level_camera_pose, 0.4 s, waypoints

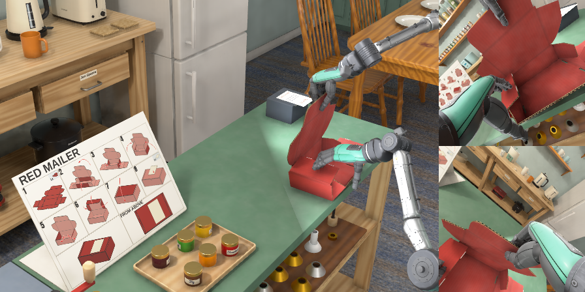R 303 760 1544, -6 100 4, -84 -8 54, 0, tips 16 37 124, 22 49 125, 4 50 125, -13 56 121, -28 50 109. L 347 901 1391, -22 96 16, 79 27 -55, 96, tips 15 12 123, 20 -100 125, 5 -104 126, -12 -107 122, -28 -104 102. Base. Camera 1805, 1 50 86, 100 -1 0
R576690636494600504416492554000t500500500i500500500m500500500r500500500l500500500 L587725598478596516579527445096t500500500i500500500m500500500r500500500l500500500 B500500500

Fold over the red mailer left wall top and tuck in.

R575691636494600504416493554000t502519493i498488495m501495498r500498500l501499499 L587727598480597511582523447085i500510502m500499499
